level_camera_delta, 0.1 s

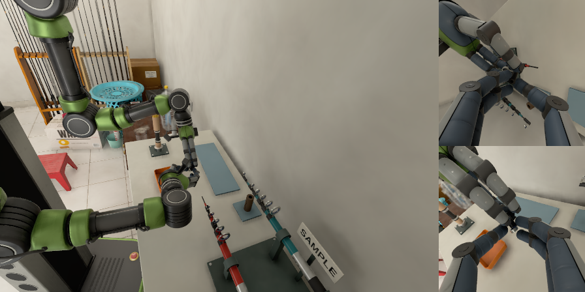R -60 554 562, 30 44 85, 88 21 -42, 11, tips 0 -15 146, 12 14 146, -12 14 146. L -51 538 587, 27 56 -78, 3 81 59, 0, tips 0 10 145, 12 -8 147, -12 -4 145. Base. Camera 747, 5 61 79, 100 -9 0

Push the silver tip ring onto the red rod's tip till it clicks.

R501502502500500500491t500505500i500495500m500495500 L500500500t500497499i500508497m500500500 B500500500
